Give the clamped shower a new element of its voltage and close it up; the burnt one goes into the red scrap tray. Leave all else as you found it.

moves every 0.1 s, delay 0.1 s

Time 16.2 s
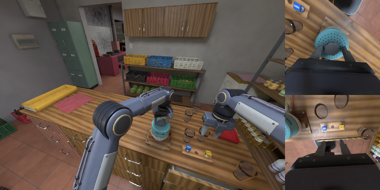C533 R587611325500600500595500470047e582542247 L532625357500600500400500504066e479554301

L499500499499556500500
L499500499500556500500
L499500499500555500500
L499499499500556500500
L499499499500557500500
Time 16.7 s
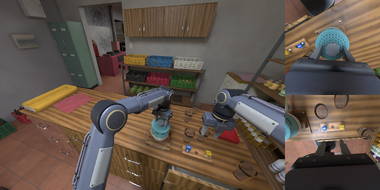C533 R587611325500600500595500470047e582542247 L532626357499600500449500586066e474556306

L499499499500557499500
L499499499500557500500
L499500499500556500500
L499500499500556500500
L499500499499556500500
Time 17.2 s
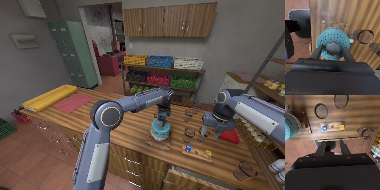C533 R587611325500600500595500470047e582542247 L532626357500600500545500589066e470558310

L499499499500555500500
L499499499500556500500
L499499499500556499500
L499500499500555500500
L499500499500556500500
